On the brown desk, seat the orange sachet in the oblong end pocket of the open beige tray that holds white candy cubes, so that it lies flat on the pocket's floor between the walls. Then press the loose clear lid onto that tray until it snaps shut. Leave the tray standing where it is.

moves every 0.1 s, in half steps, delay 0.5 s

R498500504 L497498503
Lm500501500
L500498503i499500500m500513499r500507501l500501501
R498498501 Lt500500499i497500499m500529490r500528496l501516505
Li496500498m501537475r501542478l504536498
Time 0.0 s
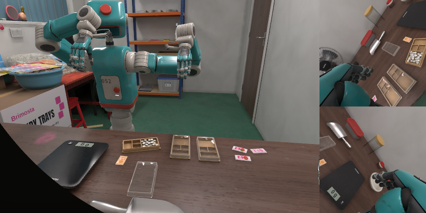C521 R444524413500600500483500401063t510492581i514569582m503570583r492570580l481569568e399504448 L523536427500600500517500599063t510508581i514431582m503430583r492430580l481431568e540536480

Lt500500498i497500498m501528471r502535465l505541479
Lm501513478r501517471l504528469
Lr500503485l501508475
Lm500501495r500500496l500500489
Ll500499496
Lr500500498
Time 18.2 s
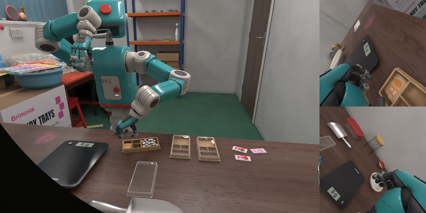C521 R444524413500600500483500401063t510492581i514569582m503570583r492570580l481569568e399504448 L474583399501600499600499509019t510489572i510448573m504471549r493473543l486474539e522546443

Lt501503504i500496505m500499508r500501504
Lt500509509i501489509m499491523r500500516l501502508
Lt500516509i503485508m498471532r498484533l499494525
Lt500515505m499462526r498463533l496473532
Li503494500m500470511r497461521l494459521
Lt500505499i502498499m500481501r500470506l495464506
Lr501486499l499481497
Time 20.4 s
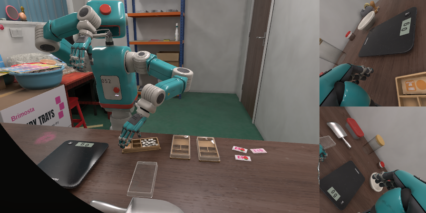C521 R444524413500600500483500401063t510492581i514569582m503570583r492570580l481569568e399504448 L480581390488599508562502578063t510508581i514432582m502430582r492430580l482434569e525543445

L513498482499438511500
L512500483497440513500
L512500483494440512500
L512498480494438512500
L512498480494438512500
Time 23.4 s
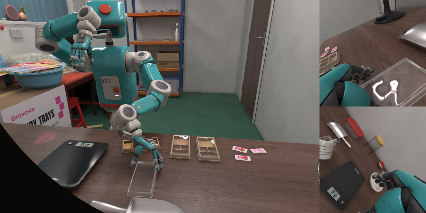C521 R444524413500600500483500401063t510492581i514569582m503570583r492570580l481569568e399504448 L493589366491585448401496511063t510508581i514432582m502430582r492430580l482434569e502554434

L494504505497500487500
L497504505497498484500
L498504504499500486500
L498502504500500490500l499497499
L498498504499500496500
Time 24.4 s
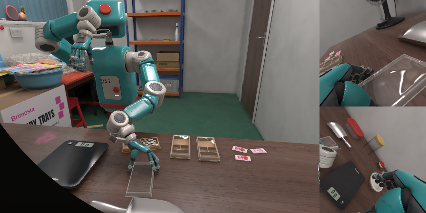C521 R444524413500600500483500401063t510492581i514569582m503570583r492570580l481569568e399504448 L490592367503585447401510510063t510508581i514432582m502430582r492430580l481432568e498555433

L500498503t499497500i500497499m500501500r500505500l500503502
Lt499491502i500499500m500502501l499497499
Lt499488502i500502501m500503501l499498499
Li500504501r500501500l500501500
Lm500505500
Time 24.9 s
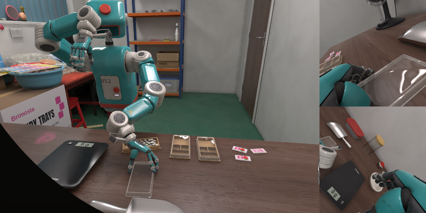C521 R444524413500600500483500401063t510492581i514569582m503570583r492570580l481569568e399504448 L490592367503585447401510510061t511505582i514435583m502434582r492433580l482434569e497555433

hold
Lm501505500r500502501l499502501
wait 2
L498494504
L498488504r500501500
L500478510500502500500
L500466516500504500500
L500460523499508498500
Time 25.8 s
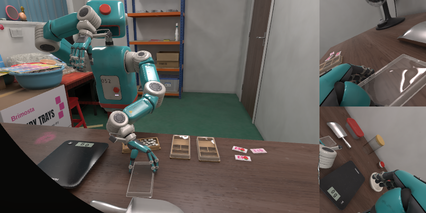C521 R444524413500600500483500401063t510492581i514569582m503570583r492570580l481569568e399504448 L490592367503585447401510510060t511504582i514434583m503434583r492435580l482434569e497555433

L503462529499516498500
L502474534497528500500
L503488539496540498500
L503496542497546497500e563488534
L503498542497548497500
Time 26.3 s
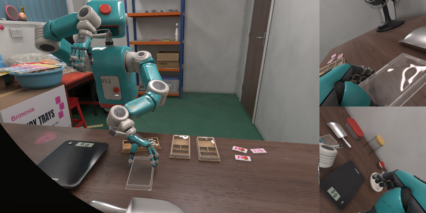C521 R444524413500600500483500401063t510492581i514569582m503570583r492570580l481569568e399504448 L490587369502585447401510513060t511504582i514434583m503434583r492435580l482435570e500554433

L503498542497550497500
L503498542496550495500
L503498542496548498500
L503498542496548498500
L503498542496548498500t498489501i499504501l501500500
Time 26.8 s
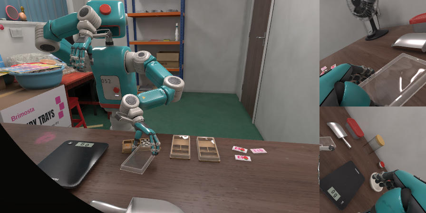C521 R444524413500600500483500401063t510492581i514569582m503570583r492570580l481569568e399504448 L491582378486583447411513543060t511504582i514434583m503434583r492435580l482435570e516552440

L502498544494548499500
L502498544496550501500
L502500544496550501500l499500500
L502500544494546499500
L501500543497540500500
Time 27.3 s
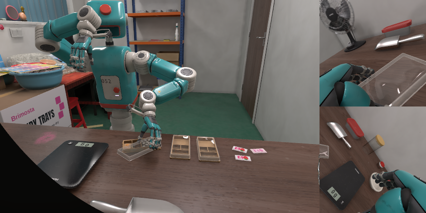C521 R444524413500600500483500401063t510492581i514569582m503570583r492570580l481569568e399504448 L492582390464582456443518580059t511504582i514434583m503434583r492435580l482435569e532544455

L500500538497530500500
L499502531497520500500
L499502518500510500500
hold
hold
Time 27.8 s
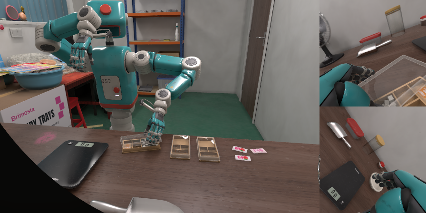C521 R444524413500600500483500401063t510492581i514569582m503570583r492570580l481569568e399504448 L492582400449581470478521595059t511503582i514435584m502434583r492435580l482434569e537537465

L501510504494498502500
L501518504490500503500
L499518506
L498514504
L500510503i500502500r501502500
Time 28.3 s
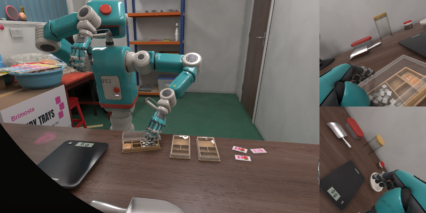C521 R444524413500600500483500401063t510492581i514569582m503570583r492570580l481569568e399504448 L492583405446581476490522597059t511503582i514435584m502434583r492435580l482434569e538534468

L498506501
L497504500
L496500498
L495498497t498489501i500499500
L493498495
